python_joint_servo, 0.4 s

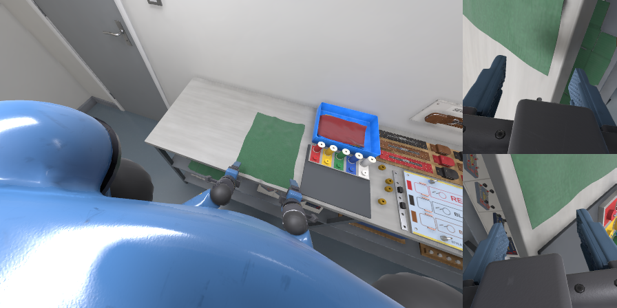R joints -27 -35 133 -23 -57 -58, 366 -153 853, 72 0 -70, 70 0 72, 79. L joints -41 -31 131 -31 -66 -45, 364 107 854, 72 0 -70, -70 0 -72, 73. Torso joints 657. Base. Camera 90 23 1564, 44 17 -88, 36 -93 0
right.servo_j([-0.465, -0.615, 2.317, -0.396, -0.995, -1.015])
right.gripper.move(0.079)
left.servo_j([-0.720, -0.537, 2.282, -0.547, -1.152, -0.777])
left.gripper.move(0.073)
torso.move(0.657)
base.move(0.000, 0.000, 0.000)

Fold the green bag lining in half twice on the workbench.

right.servo_j([-0.470, -0.608, 2.148, -0.450, -0.849, -0.926])
left.servo_j([-0.723, -0.538, 2.122, -0.595, -1.015, -0.676])
